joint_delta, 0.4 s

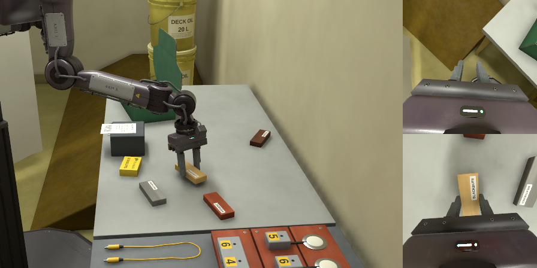R joints -7 4 54 83 -4 -75 52, 244 -587 30, -3 -17 -99, -98 20 0, 41. L joints -27 4 14 121 -33 -64 25, 403 277 150, 47 0 -88, 0 -100 0, 30. Torso joints 903. Base. Camera -729 -1484 776, 68 60 -43, 67 -74 3

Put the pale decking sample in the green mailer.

R496459513673458372450490 L501500500499500500500500 B500500500
